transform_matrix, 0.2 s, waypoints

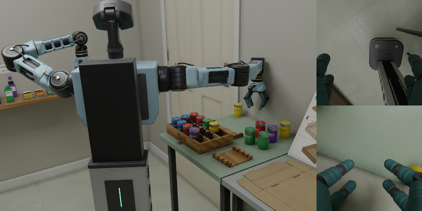R 426 -646 101, -1 0 -100, 60 80 0, 44, tips 18 -30 131, 19 30 131, -19 30 131, -19 -29 131. L 346 221 293, 0 0 -100, 0 -100 0, 112, tips 19 66 131, 19 -66 131, -19 -66 131, -19 66 131. Base. Camera -1152 -230 649, 95 6 -31, 4 -100 -7
right matrix: -0.801 0.598 -0.005 0.426 0.598 0.802 0.004 -0.646 0.007 0.000 -1.000 0.101; gripper: 0.044; thumb: 0.018 -0.030 0.131; index: 0.019 0.030 0.131; middle: -0.019 0.030 0.131; ring: -0.019 -0.029 0.131
left matrix: 1.000 0.000 -0.002 0.346 0.000 -1.000 0.001 0.221 -0.002 -0.001 -1.000 0.293; gripper: 0.112; thumb: 0.019 0.066 0.131; index: 0.019 -0.066 0.131; middle: -0.019 -0.066 0.131; ring: -0.019 0.066 0.131
base: 0.000 0.000 0.000

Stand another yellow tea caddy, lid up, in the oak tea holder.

right matrix: -0.802 0.598 -0.005 0.424 0.598 0.802 0.004 -0.647 0.007 0.000 -1.000 0.101; index: 0.019 0.029 0.131; ring: -0.019 -0.030 0.131
left matrix: 1.000 0.000 0.000 0.344 0.000 -1.000 0.002 0.220 0.000 -0.002 -1.000 0.294
base: 0.007 0.005 0.000
